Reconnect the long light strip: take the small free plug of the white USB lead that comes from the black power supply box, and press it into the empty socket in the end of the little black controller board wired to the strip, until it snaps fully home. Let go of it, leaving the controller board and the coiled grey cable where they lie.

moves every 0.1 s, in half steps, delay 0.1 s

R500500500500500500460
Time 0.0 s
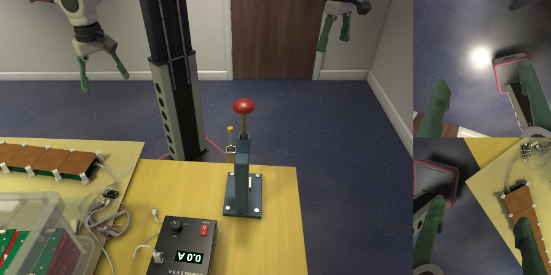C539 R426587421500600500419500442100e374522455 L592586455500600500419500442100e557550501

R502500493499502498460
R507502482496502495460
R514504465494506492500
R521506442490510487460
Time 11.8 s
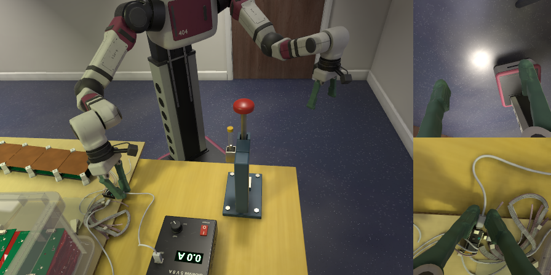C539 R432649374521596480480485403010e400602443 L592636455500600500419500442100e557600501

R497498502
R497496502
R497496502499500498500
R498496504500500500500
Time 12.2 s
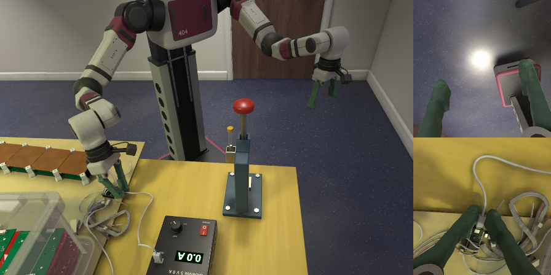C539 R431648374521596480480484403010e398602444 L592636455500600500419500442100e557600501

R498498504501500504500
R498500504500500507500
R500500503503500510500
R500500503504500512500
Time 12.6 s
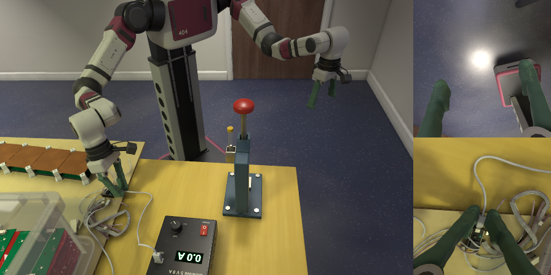C539 R431648375518596480480484403010e400602444 L592636455500600500419500442100e557600501

R498500504502500513500
R498502504501500512500
R498502504502502509500
R497500502502502509500
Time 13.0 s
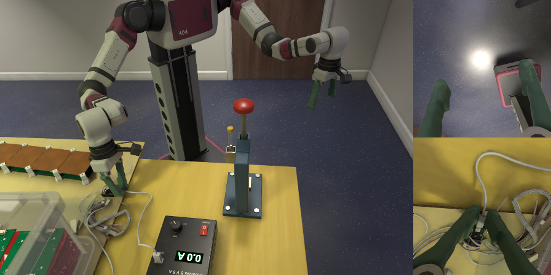C539 R430648376509598482482484403010e403605443 L592636455500600500419500442100e557600501

R497500502502502506500
R497502502501502504500
R497502502502502503500
R497500502
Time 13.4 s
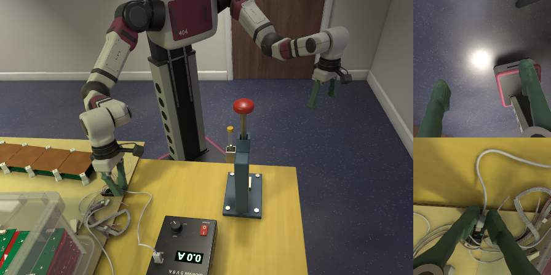C539 R430649376505598483481484403010e405605442 L592636455500600500419500442100e557600501

hold
hold
hold
R505500496502500503500
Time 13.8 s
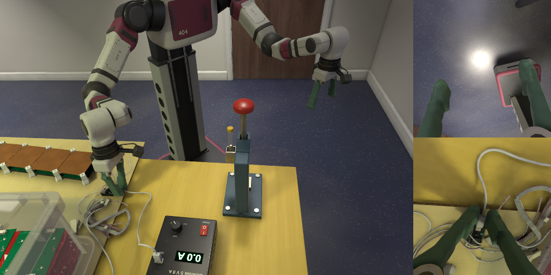C539 R429649376504599484480485403010e405605442 L592636455500600500419500442100e557600501

R511502494505502506500
R514502495509502508500
R514502495508502507500
R512504496505502504500
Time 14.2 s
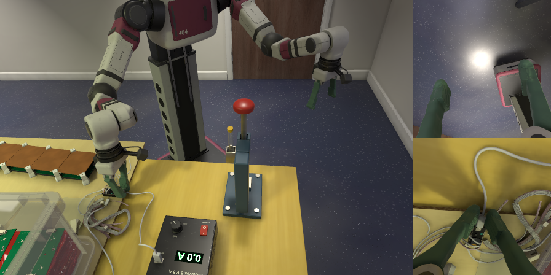C539 R432649375499599489480489403010e413606439 L592636455500600500419500442100e557600501

R509504498504502502514
hold
R500500500
hold
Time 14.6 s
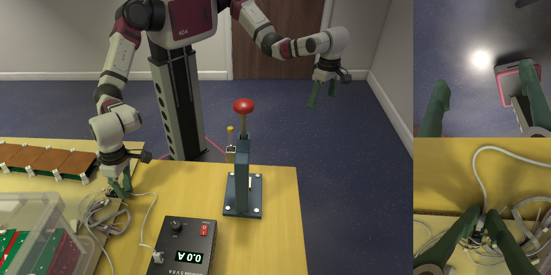C539 R433650375498600491479491403010e416606438 L592636455500600500419500442100e557600501

hold
hold
hold
hold
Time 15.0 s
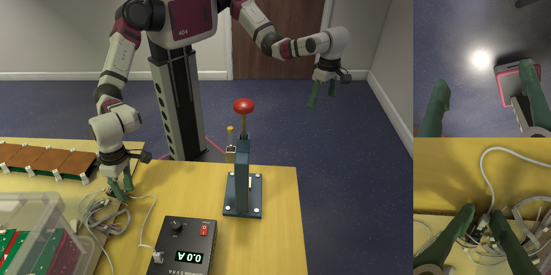C539 R433650375498600491479491403024e416606438 L592636455500600500419500442100e557600501

R500498500500500500526
R500484500
R498470501500504500540
R497472502500522497540
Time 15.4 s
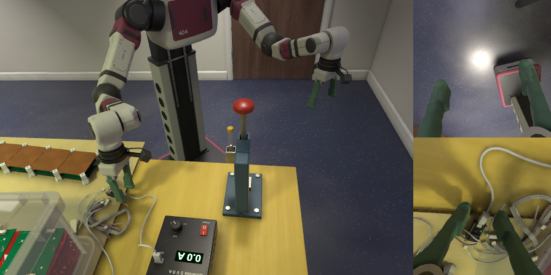C539 R433647375498600491478491403044e415605437 L592636455500600500419500442100e557600501

R492482503501542492536
R491490502502554489500
R492496503502560489500
R492498503502564489500
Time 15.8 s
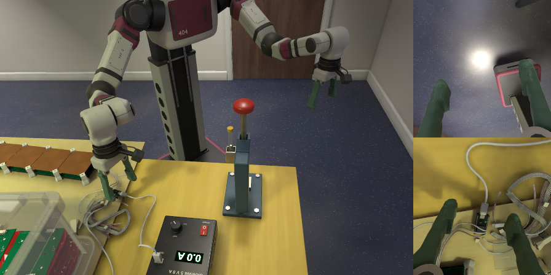C539 R431644375502600492442494418080e411603437 L592636455500600500419500442100e557600501

R491498502500564487500
R490498503499564488500
R491498504500564487500
R490500503502564489500
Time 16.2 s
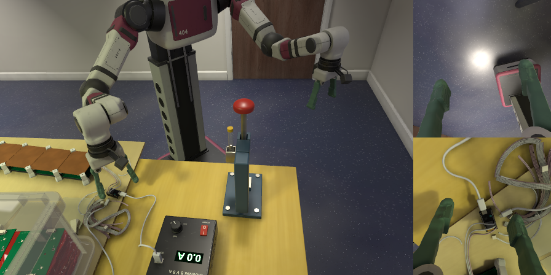C539 R429644376506599490410501456080e405601439 L592636455500600500419500442100e557600501

R491500502502564489500
R490498503502564489500
R491498502500562487500
R491500502500552490500
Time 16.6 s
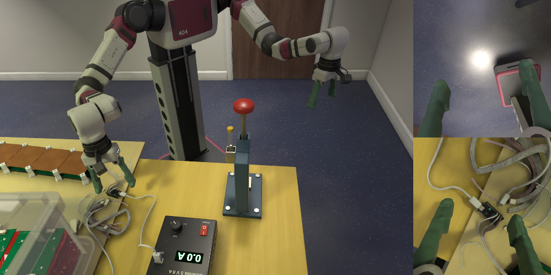C539 R427644376510599487401510503080e400599441 L592636455500600500419500442100e557600501

R494500502500538493500
R498500501500520497500
hold
R500500500500500500500
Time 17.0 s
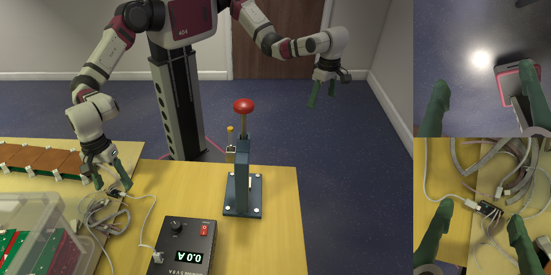C539 R426644377510598486403513521080e399599442 L592636455500600500419500442100e557600501

hold
R500500500500502500496
R502504499504510499500
R505512496508518497500
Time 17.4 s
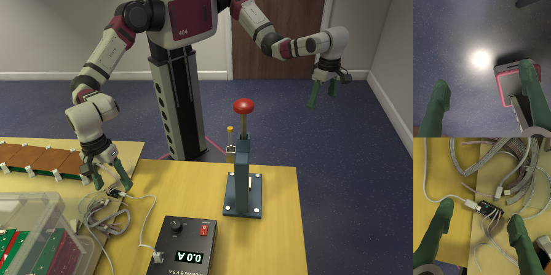C539 R426644376510599487404513524079e399599441 L592636455500600500419500442100e557600501

R506516495508522497500
R506520498506522498500
R502520499504514499500
R500522500
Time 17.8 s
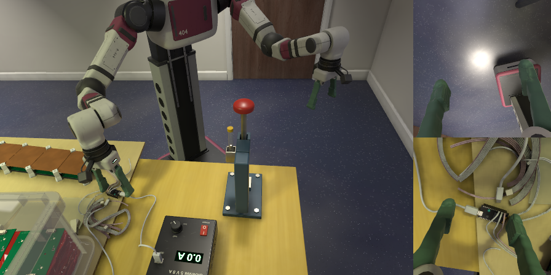C539 R427648376510599490409513538076e404602440 L592636455500600500419500442100e557600501

R500514500
hold
hold
R498504501500500500492
R498504501499500498486
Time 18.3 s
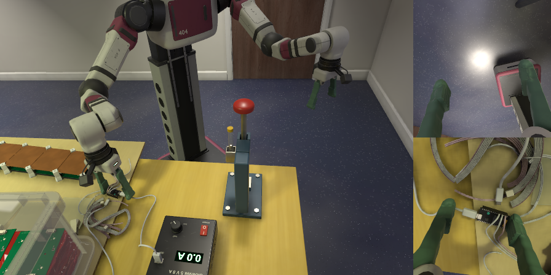C539 R427650376509599490409512539076e405602440 L592636455500600500419500442100e557600501

R497504502
R494504502
hold
hold
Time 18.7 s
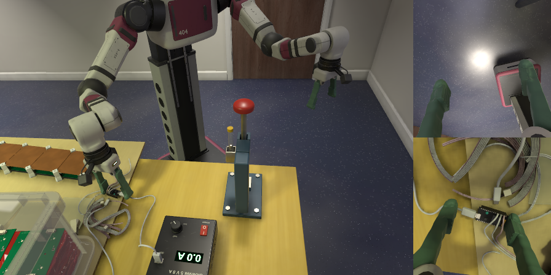C539 R426650376510599490409513539066e403602441 L592636455500600500419500442100e557600501

hold
R502504499500500500484
hold
hold
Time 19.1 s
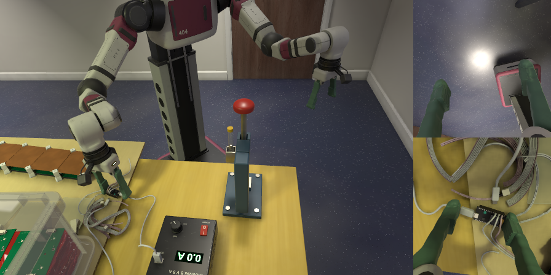C539 R426650376509599490409513539063e403602441 L592636455500600500419500442100e557600501

hold
hold
hold
hold
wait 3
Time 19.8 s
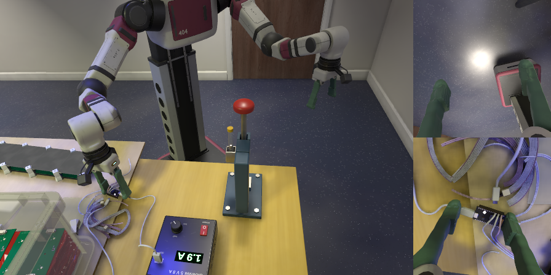C539 R426649376510599490409513539062e403602441 L592636455500600500419500442100e557600501

hold
hold
R503504500
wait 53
R500502500502500499510
R500500500
hold
hold
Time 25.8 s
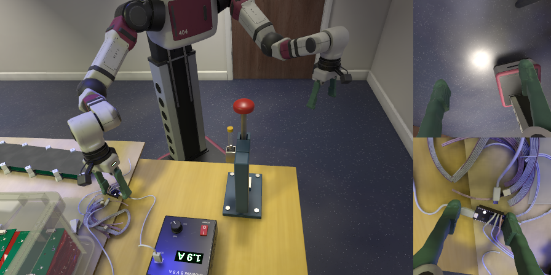C539 R426649376510599490409513539063e403602441 L592636455500600500419500442100e557600501

hold
R500498500500500500507
R500486500
R500474500498500501504
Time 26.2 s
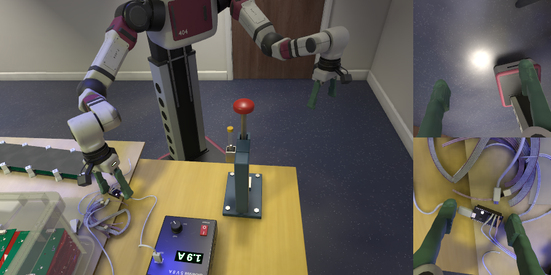C539 R426649376510599490409513539078e403601440 L592636455500600500419500442100e557600501

R500458500492500503500
R500444500489498506500
R499438498486500505500
R499442498485500506500
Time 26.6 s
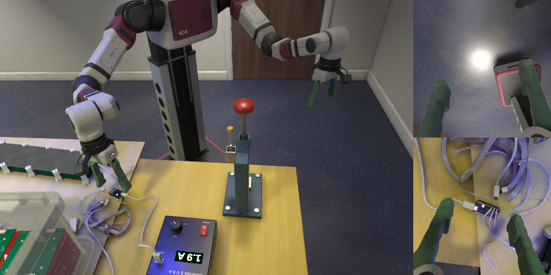C539 R426639376507598484408513538080e397596441 L592636455500600500419500442100e557600501

R499456498489500506500
R499470498492500503500
R500486500
hold
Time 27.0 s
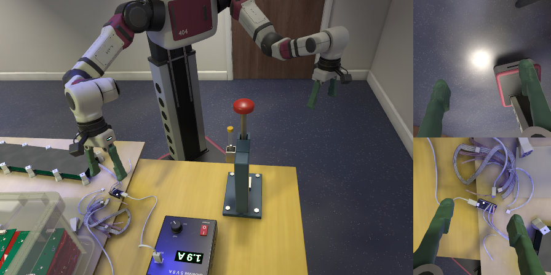C539 R426630376504597476408513537080e394593441 L592636455500600500419500442100e557600501

hold
hold
hold
hold
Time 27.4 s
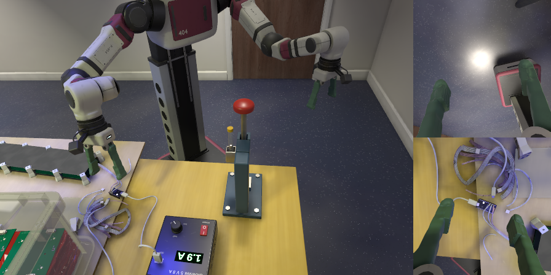C539 R426630376504597476408513537080e394593441 L592636455500600500419500442100e557600501

hold
hold
hold
hold
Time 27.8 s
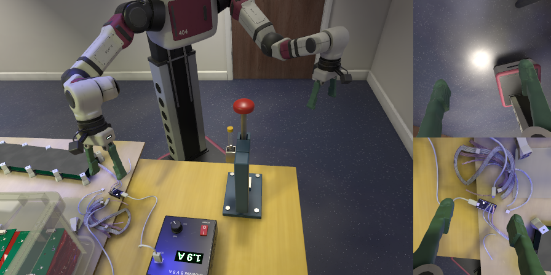C539 R426630376504597476408513537080e394593441 L592636455500600500419500442100e557600501

hold
hold
hold
hold
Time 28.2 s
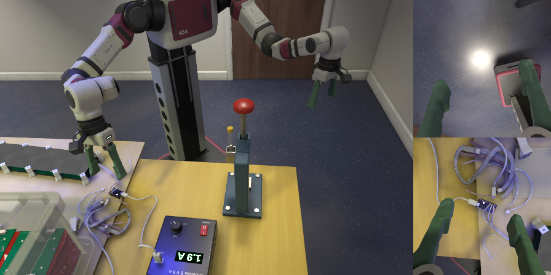C539 R426630376504597476408513537080e394593441 L592636455500600500419500442100e557600501

hold
hold
hold
hold
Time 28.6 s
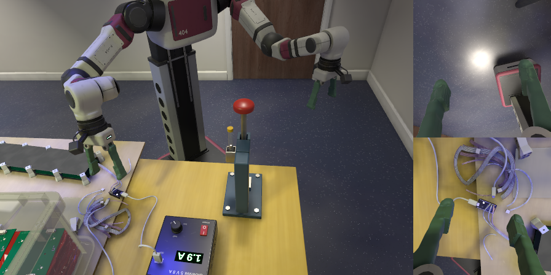C539 R426630376504597476408513537080e394593441 L592636455500600500419500442100e557600501

done
